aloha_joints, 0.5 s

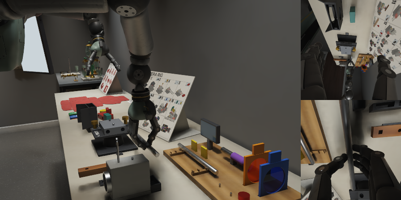R joints 90 33 -116 106 -63 -9 -19, 477 -162 74, 3 0 -100, -100 1 -3, 9, tips 0 -16 144, 23 10 146, 0 11 146, -23 11 147. L joints -37 107 31 109 -63 35 -54, 452 354 278, -1 -48 -88, 100 0 -1, 126, tips 0 76 145, 23 -74 147, 0 -74 147, -23 -74 147. Torso joints 878. Base. Camera 207 -990 406, 33 92 -21, 94 -35 -5
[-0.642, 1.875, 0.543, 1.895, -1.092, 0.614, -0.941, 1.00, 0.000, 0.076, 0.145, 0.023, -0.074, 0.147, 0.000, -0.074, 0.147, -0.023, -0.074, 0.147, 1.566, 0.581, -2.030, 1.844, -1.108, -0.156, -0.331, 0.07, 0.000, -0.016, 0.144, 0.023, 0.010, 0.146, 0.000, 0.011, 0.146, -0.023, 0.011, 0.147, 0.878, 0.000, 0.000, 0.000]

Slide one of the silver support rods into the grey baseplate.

[-0.646, 1.875, 0.542, 1.895, -1.088, 0.611, -0.940, 1.00, 0.000, 0.076, 0.145, 0.023, -0.074, 0.147, 0.000, -0.074, 0.147, -0.023, -0.074, 0.147, 1.549, 0.504, -2.025, 1.880, -1.121, -0.153, -0.220, 0.00, 0.000, 0.008, 0.132, 0.023, -0.003, 0.141, 0.000, -0.003, 0.141, -0.023, -0.004, 0.141, 0.880, 0.000, 0.000, 0.000]
